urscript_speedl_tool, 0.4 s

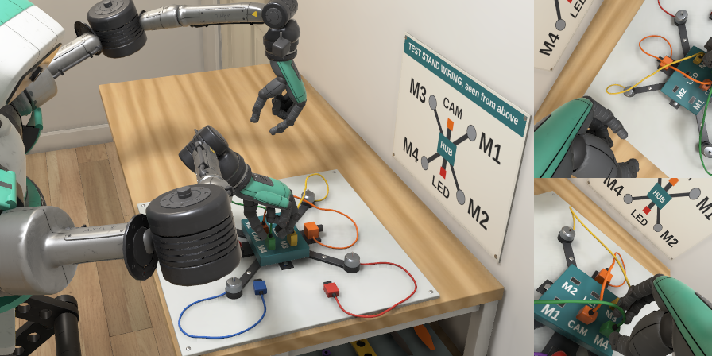R 4 713 997, 6 100 -1, 95 -6 30, 17, tips 15 31 124, 23 64 125, 6 63 126, -10 43 57, -22 42 51. L -5 599 1198, -58 82 1, -82 -58 -1, 16, tips 15 -25 124, 16 -69 126, 6 -44 74, -10 -40 66, -22 -39 59. Base. Camera 779, 0 52 86, 100 0 0

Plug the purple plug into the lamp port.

speedl(in_tool([-0.047, -0.068, -0.135, 0.04, -0.29, -0.01]), a=5) # right
rq_move(184) # right
set_thumb([0.000, 0.001, 0.001]) # right
set_index([0.000, -0.003, 0.000]) # right
set_middle([0.003, -0.001, 0.000]) # right
set_ring([0.000, -0.004, 0.012]) # right
set_little([0.000, -0.002, 0.008]) # right
speedl(in_tool([0.000, 0.000, 0.000, 0.00, 0.00, 0.00]), a=5) # left
rq_move(213) # left
set_thumb([0.000, 0.000, 0.000]) # left
set_index([0.000, 0.000, 0.000]) # left
set_middle([0.000, 0.000, 0.000]) # left
set_ring([0.000, 0.000, 0.000]) # left
set_little([0.000, 0.000, 0.000]) # left
set_base([0.000, 0.000, 0.000])
